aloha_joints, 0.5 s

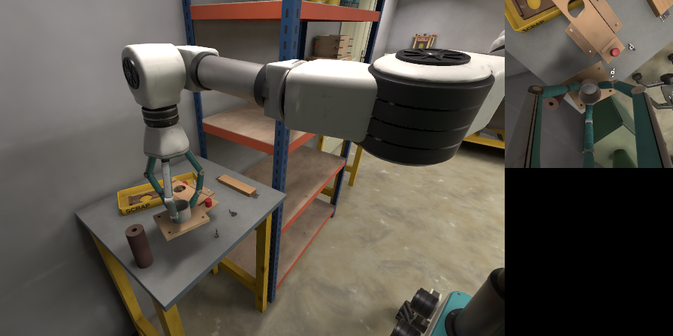R joints 92 4 87 80 96 91 -21, 579 -609 120, 0 0 -100, -47 89 -1, 39, tips 0 -25 199, 23 13 199, -23 13 199. Torso joints 257. Base. Camera 724 -187 476, -56 -65 -51, -76 65 0
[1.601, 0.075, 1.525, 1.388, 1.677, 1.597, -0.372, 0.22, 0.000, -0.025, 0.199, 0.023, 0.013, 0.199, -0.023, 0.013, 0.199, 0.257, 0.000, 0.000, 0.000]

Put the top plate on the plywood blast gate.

[1.610, 0.281, 1.520, 1.316, 1.670, 1.618, -0.716, 0.14, 0.000, -0.010, 0.195, 0.002, 0.002, 0.193, -0.002, 0.001, 0.192, 0.257, 0.000, 0.000, 0.000]
